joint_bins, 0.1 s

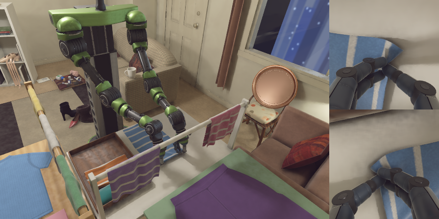R joints -16 46 42 -16 -55 -153, 753 -55 29, -7 0 -100, -99 10 6, 0, tips 0 -6 145, 12 -1 144, -12 6 147. L joints -11 43 48 -9 -55 -166, 758 108 29, -6 0 -100, 100 2 -6, 0, tips 0 6 145, 12 -4 146, -12 -4 146. Torso joints 551. Base. Camera 1385 -536 1004, -63 50 -59, 60 80 5

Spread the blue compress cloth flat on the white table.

128 133 119 127 133 129 0 128 128 128 128 128 128 128 128 128 129 131 123 128 130 128 0 128 128 128 128 128 128 128 128 128 128 128 128 128
